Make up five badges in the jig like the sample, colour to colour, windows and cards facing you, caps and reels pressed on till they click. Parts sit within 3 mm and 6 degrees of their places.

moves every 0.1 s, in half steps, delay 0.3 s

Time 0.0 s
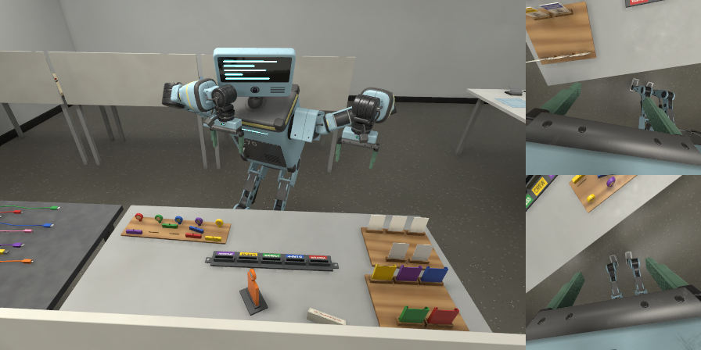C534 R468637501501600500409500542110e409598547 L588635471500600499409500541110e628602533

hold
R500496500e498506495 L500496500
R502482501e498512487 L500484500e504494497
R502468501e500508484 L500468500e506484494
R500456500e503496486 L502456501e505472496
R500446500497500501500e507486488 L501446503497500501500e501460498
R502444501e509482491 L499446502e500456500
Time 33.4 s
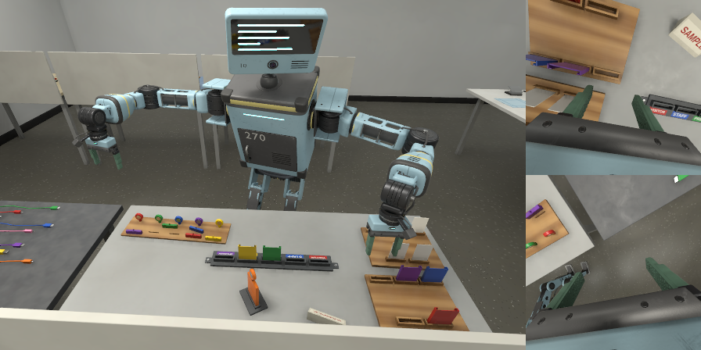C534 R340659504500600500406500533110e371608574 L602675399499599489400500503070e642614471

L596502484507500499500e497496494
L586504486505500498500
L571506487504500497500
L553512491504500497500
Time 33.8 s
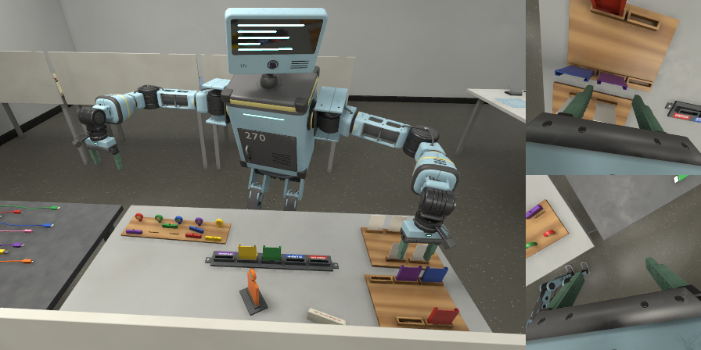C534 R340659504500600500406500533110e371608574 L625675396499600495400499503070e643613473

L535516494503500499500
L518514496
L507510499
L500506500
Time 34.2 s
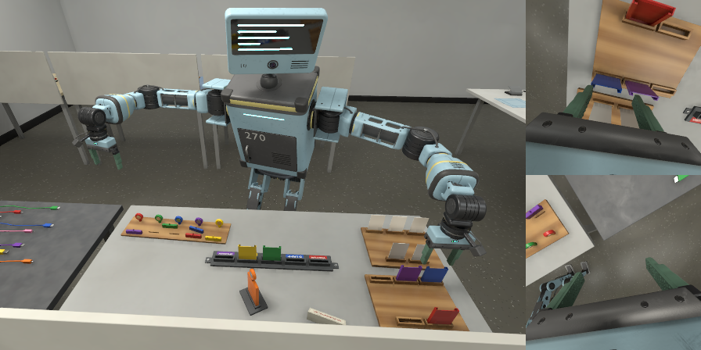C534 R340659504500600500406500533110e371608574 L641677393500600499400500503070e641613470

hold
hold
L501510503
L500524504501500498500
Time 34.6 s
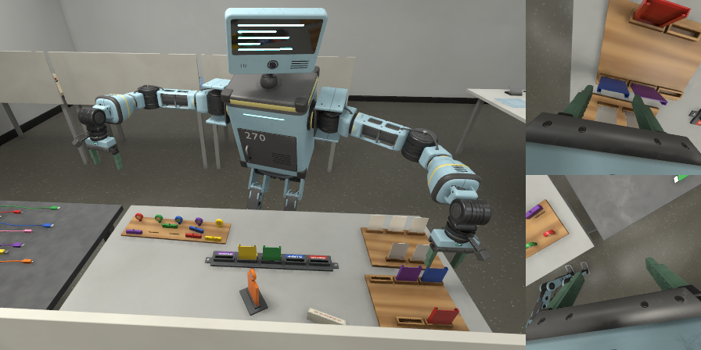C534 R340659504500600500406500533110e371608574 L643679393500600500400500503070e641614469

L500534504
L499536502
L500528500
L498518499
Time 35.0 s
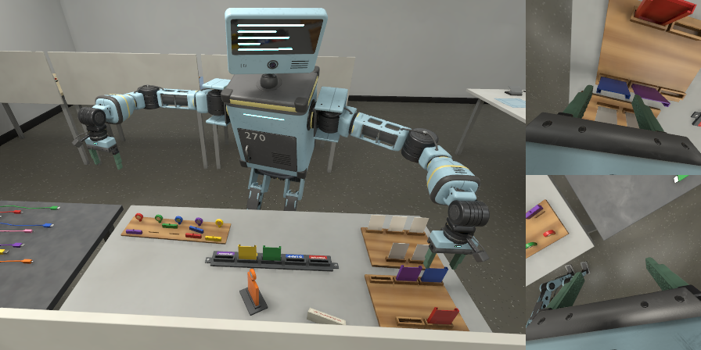C534 R340659504500600500406500533110e371608574 L643682393500600500400500503070e641615469

hold
hold
hold
L502500501500500500488
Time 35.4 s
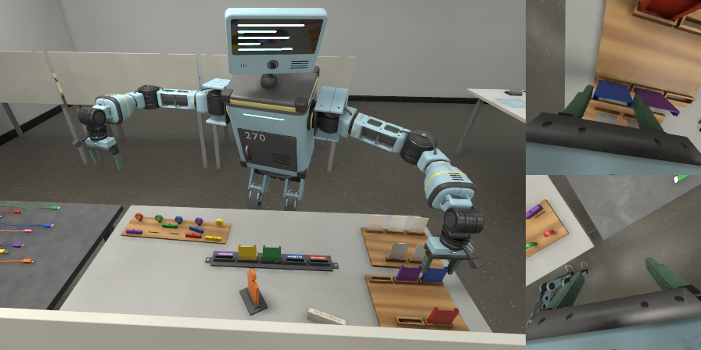C534 R340659504500600500406500533110e371608574 L643688393501600500400501504070e640617468

hold
L500500500
hold
L500488500
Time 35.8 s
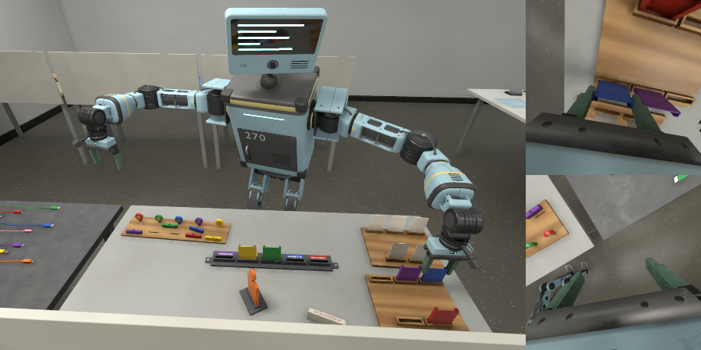C534 R340659504500600500406500533110e371608574 L643688394501600500400501504061e640617469

L500468500500500500496
L500438500
L498408499
L487398502
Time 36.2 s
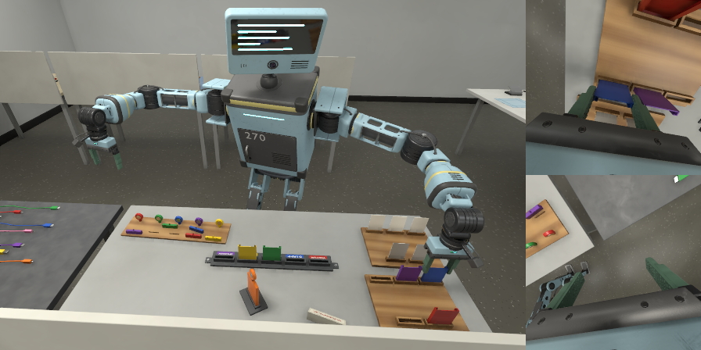C534 R340659504500600500406500533110e371608574 L643686394501600500400501504061e640616469

L468406508
L441430511
L414458514
L395484520
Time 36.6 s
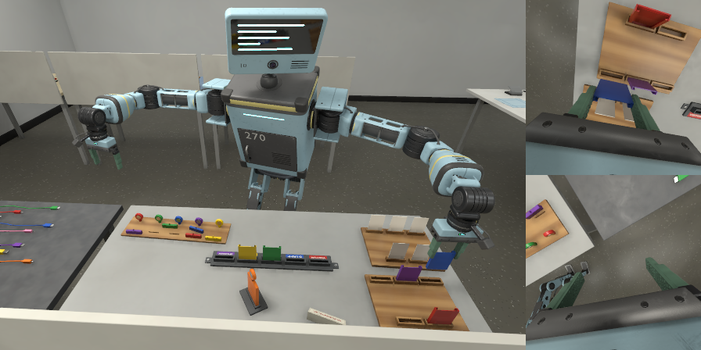C534 R340659504500600500406500533110e371608574 L641667394500600500400500503061e642612471

L390502521e497496494
L390516521
L391522519
L391526519
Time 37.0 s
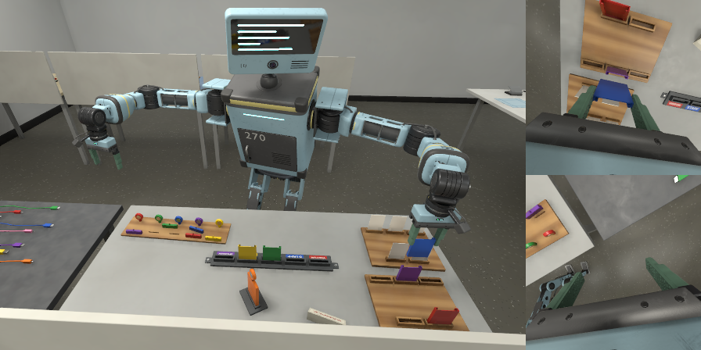C534 R340659504500600500406500533110e371608574 L622660397501600500400501503061e642611471

L392526518
L393526520
L393524520
L394524519
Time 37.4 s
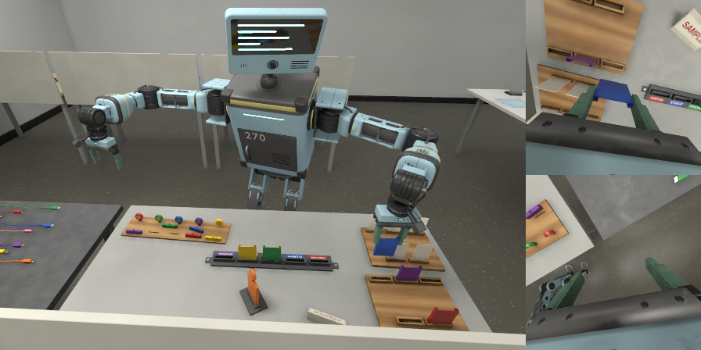C534 R340659504500600500406500533110e371608574 L598664401501600500400501503061e640612467

L392524518e455512454
L393526520
L394524519
L400524520
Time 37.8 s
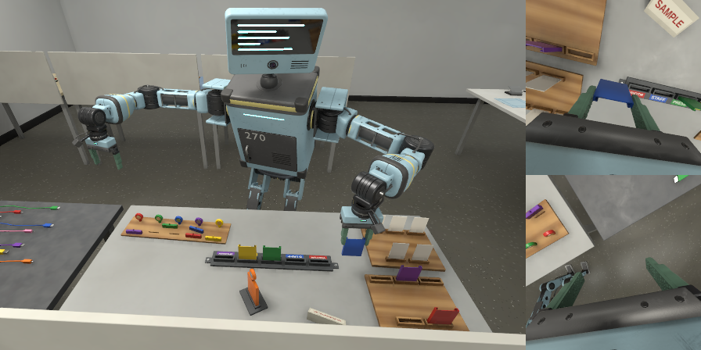C534 R340659504500600500406500533110e371608574 L575670405501600500400501503061e632616459

L406520517
L417520513499500502500
L427520512
L441520511
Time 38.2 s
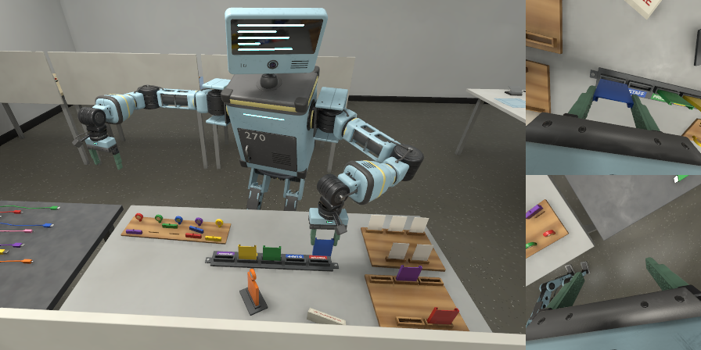C534 R340659504500600500406500533110e371608574 L552675410501600500400501503061e620620449

L456518510
L469516506
L483516502e487502495
L493512501
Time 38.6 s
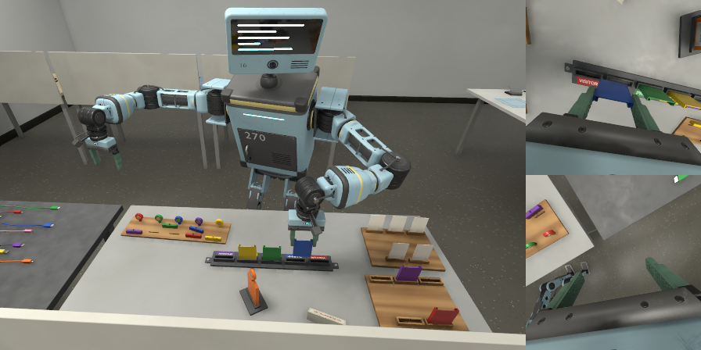C534 R340659504500600500406500533110e371608574 L538679412500600500400500503061e609624443

L497506501
L499506502
L500502500
hold
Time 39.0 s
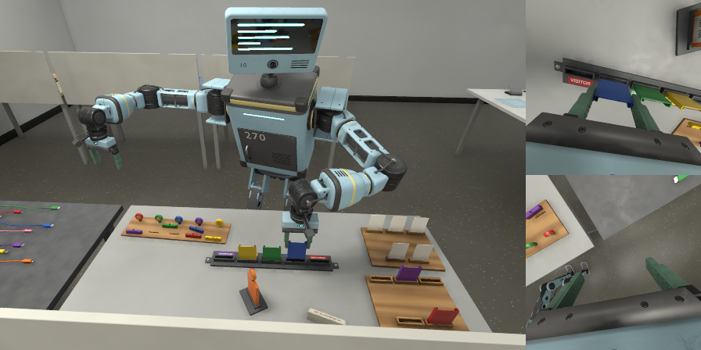C534 R340659504500600500406500533110e371607574 L534682413500600500400500503061e605625441

hold
L500508500
L499516502
L499522502
L500520500
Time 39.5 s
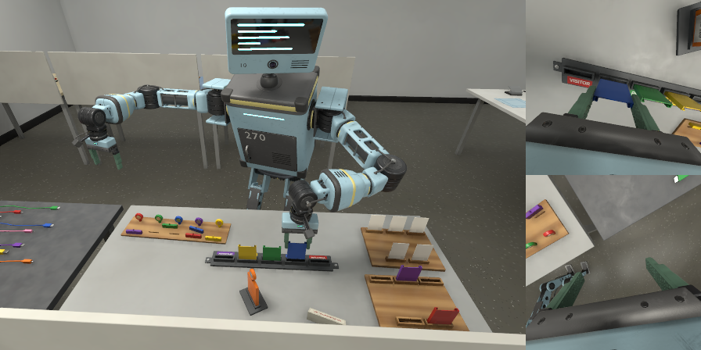C534 R340659504500600500406500533110e371608574 L534683413500600500400500503061e605626442

L500520500
L500518500
L500512500
L500506500
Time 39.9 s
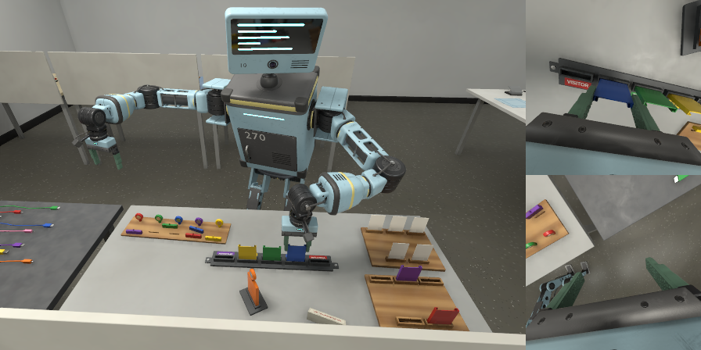C534 R340659504500600500406500533110e371608574 L534687413500600500400500503061e605628442

hold
L500502500
hold
hold
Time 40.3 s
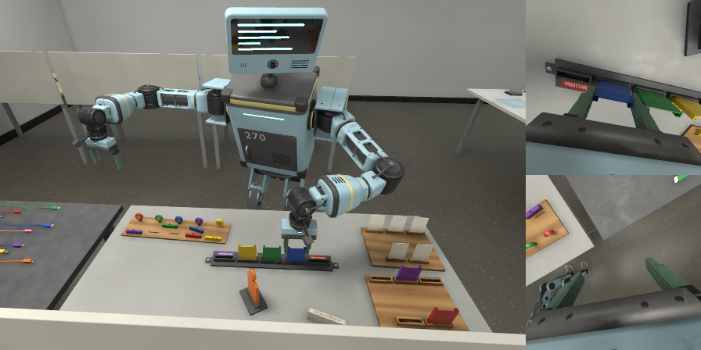C534 R340659504500600500406500533110e371608574 L534689413500600500400500503061e605629442

L500502500502500501510
L500502500502500501509
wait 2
L500488500
L500468500
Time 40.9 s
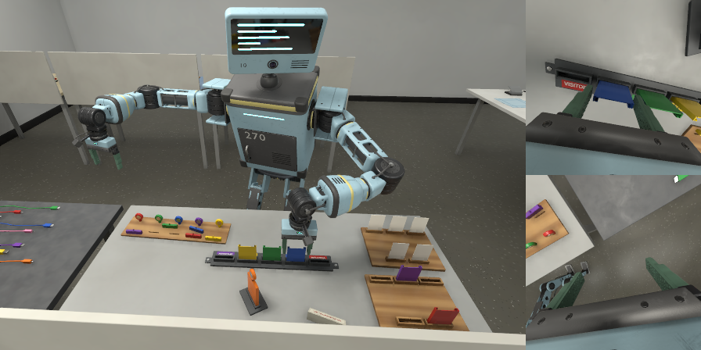C534 R340659504500600500406500533110e371608574 L534690413500600501400500503070e605629442

L504448497498500499500
L509436496
L529440484496500500500
L561458465491500500500e546470516
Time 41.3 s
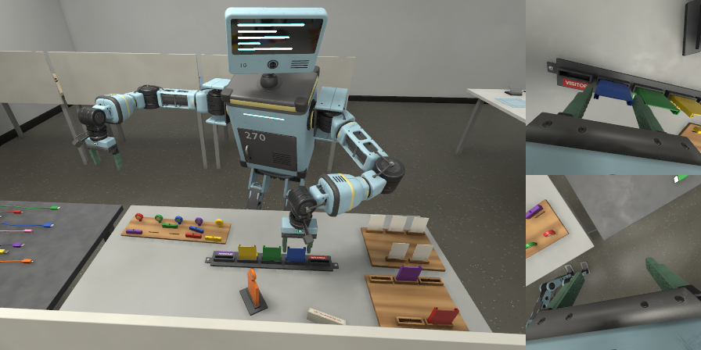C534 R340659504500600500406500533110e371608574 L534687413500600501400500503070e605628442

L584482453488500500500e561472527
L595494445486500501500e563484535
L598500442486500501500e562492541
L600502443484500500500e556490540
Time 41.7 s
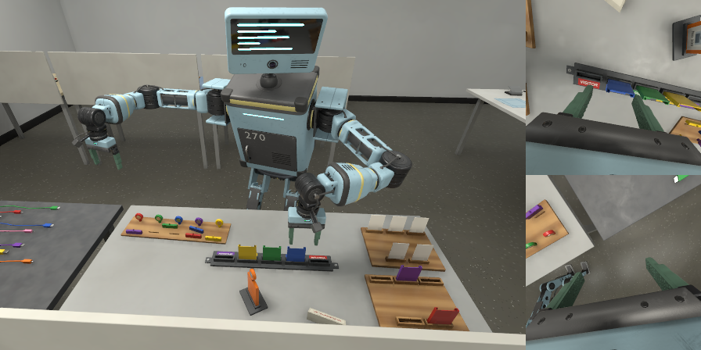C534 R340659504500600500406500533110e371608574 L541675409500600497400500503070e610622443

L600504443484500500500e551490540
L597504444484500500500e547492540
L598502442481500501500e541490537
L598504442481500501500
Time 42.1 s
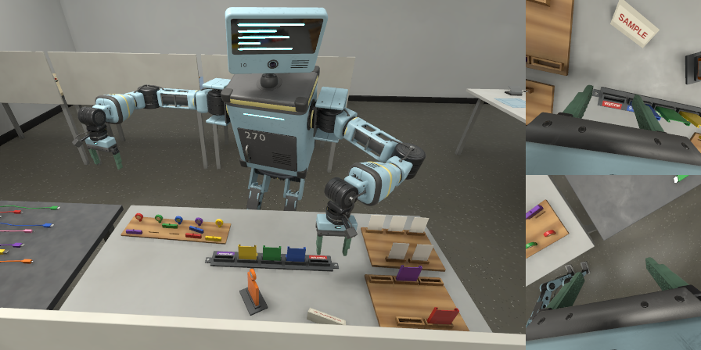C534 R340659504500600500406500533110e371607574 L562674397499599486400500503070e624619451

L600502443484500500500
L598500442484500500500
L597502444482500499500
L597502444482500499500
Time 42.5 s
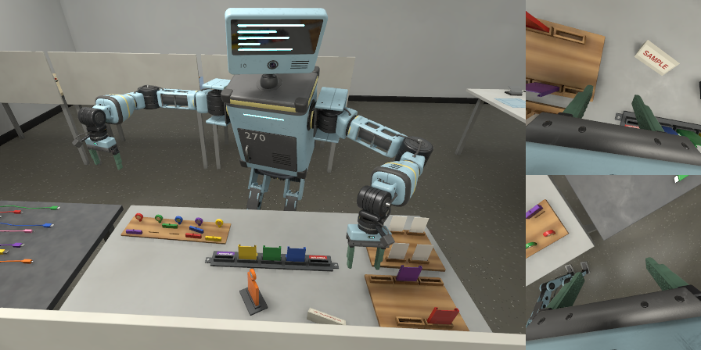C534 R340659504500600500406500533110e371608574 L584675385499596473400500504070e632617459

L595502445483500502500
L591502448486498501500
L584502453487498499500
L572502457488500500500e494498494
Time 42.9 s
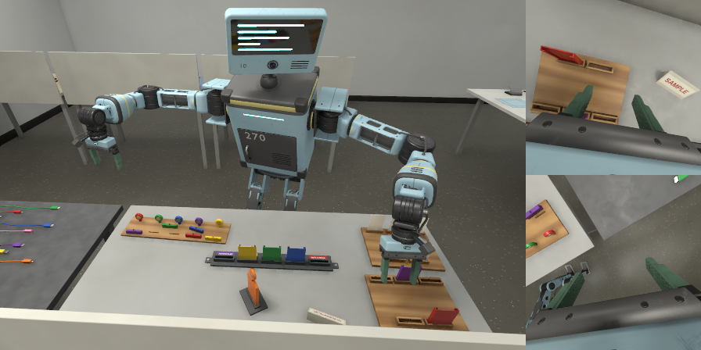C534 R340659504500600500406500533110e371608574 L605675373499592461400500504070e637617464

L561504465490500501500
L548506472493500501500
L533514482496500500500
L521512487
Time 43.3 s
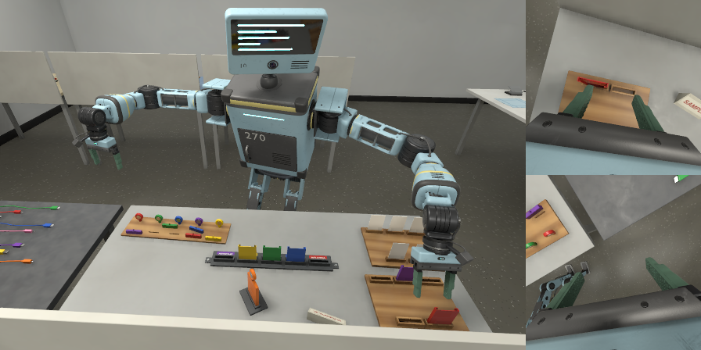C534 R340659504500600500406500533110e371608574 L624676362498588453400500504070e636617464

L513512493497500498500
L504508497498500499500
L500504500
hold
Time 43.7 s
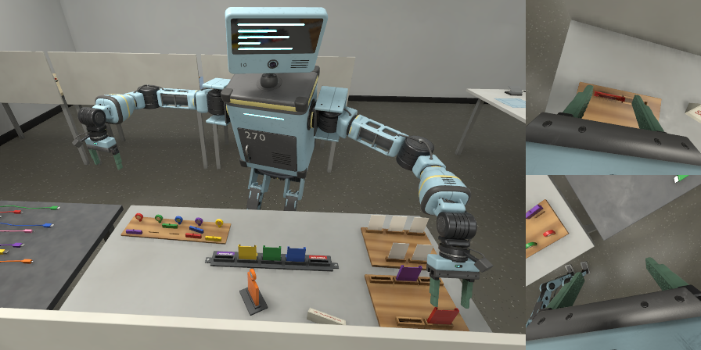C534 R340659504500600500406500533110e371607574 L632678358498586449400500504070e634619462

L500502500
hold
hold
L500512500
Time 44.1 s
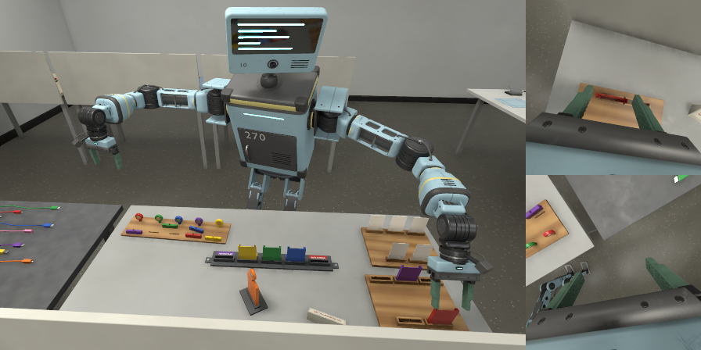C534 R340659504500600500406500533110e371607574 L632679358498586449400500504070e634619462

L500524500
L500534500
L500534500
L500526500
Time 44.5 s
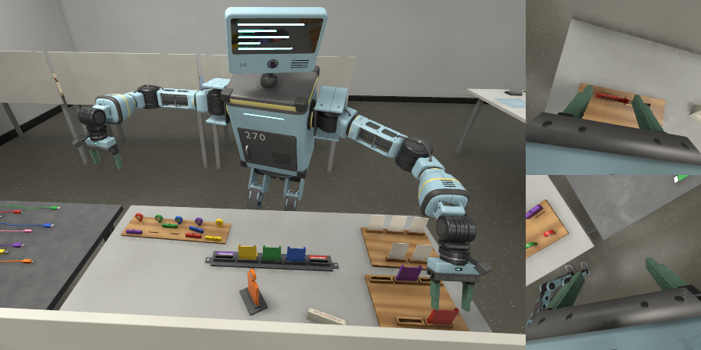C534 R340659504500600500406500533110e371607574 L632681358498586449400500504070e634620461

L498514499
hold
hold
hold
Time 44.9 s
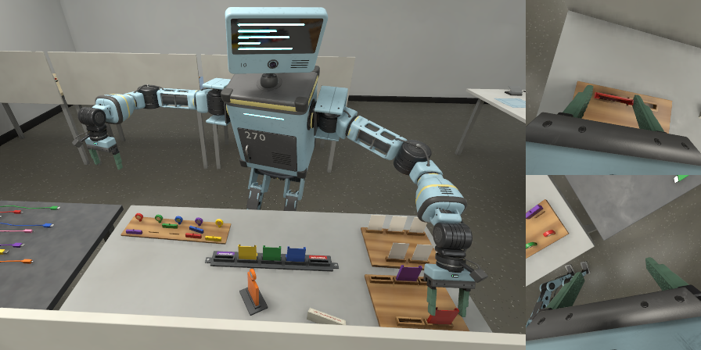C534 R340659504500600500406500533110e371607574 L632687357498586449400500504070e633622461

L502500501500500500488
hold
hold
hold
L500490500
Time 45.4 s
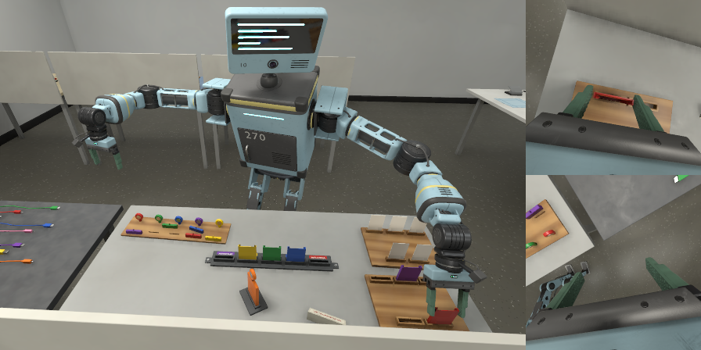C534 R340659504500600500406500533110e371607574 L632687357498586449400500504065e632622460

L500470500500500500496
L486454508
L464448524
L443456541
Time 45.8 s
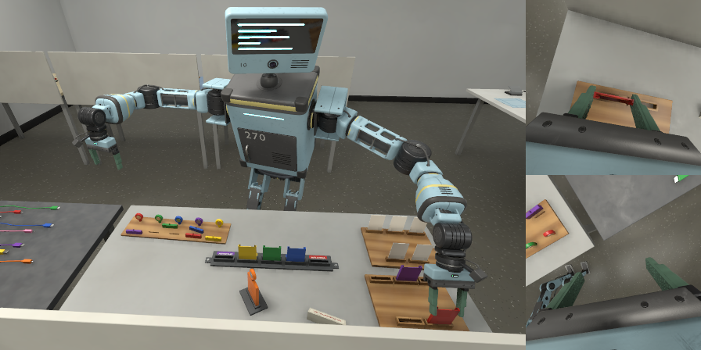C534 R340659504500600500406500533110e371607574 L632686358498586449400500504061e633622461

L423474556
L410490564
L406500567
L407502565
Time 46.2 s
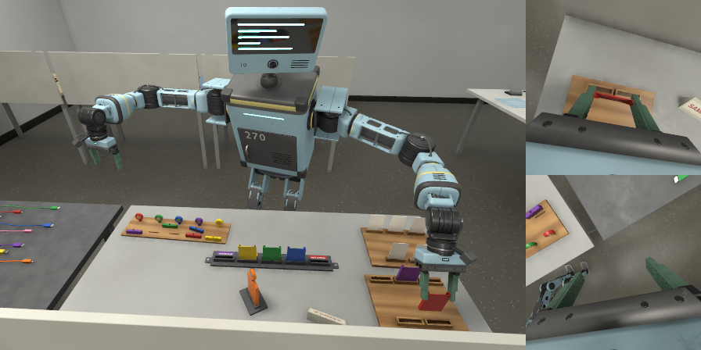C534 R340659504500600500406500533110e371607574 L623676364499586448400500503061e638617466

L407502565
L407502565
L407504565e497500494
L408504563e492502486
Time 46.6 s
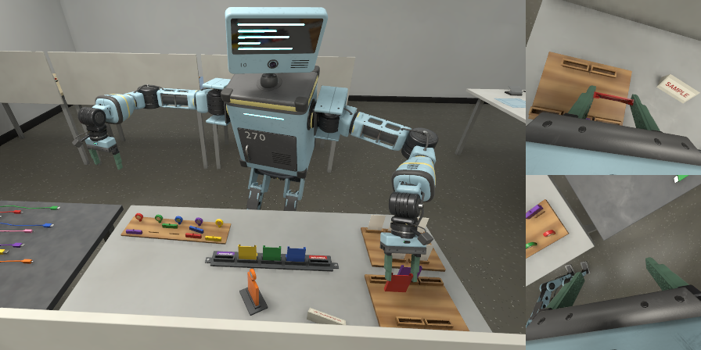C534 R340659504500600500406500533110e371607574 L603675378499586448400501503061e642615471

L408500563
L410500562
L414502560
L422504555
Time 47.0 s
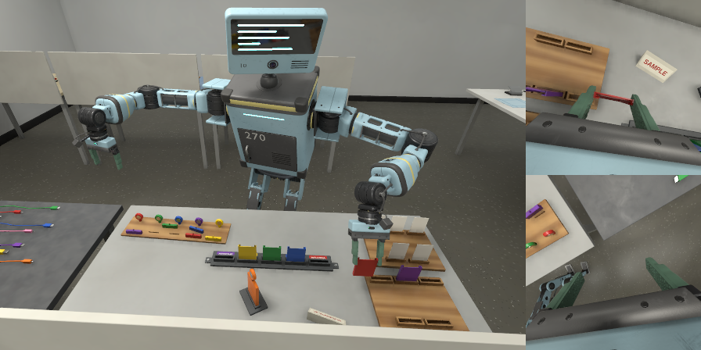C534 R340659504500600500406500533110e371608574 L583676391498585448400500504061e641616470

L429508550
L440512542
L453516531e473516474
L468520521
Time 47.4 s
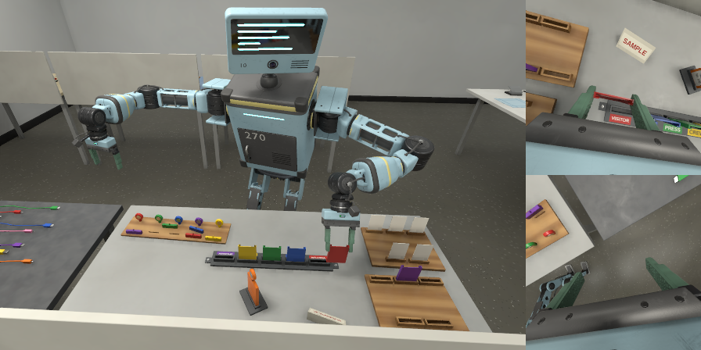C534 R340659504500600500406500533110e371608574 L565677404498586448400500504061e636620464

L483520511
L492518507
L499512502
L500506500
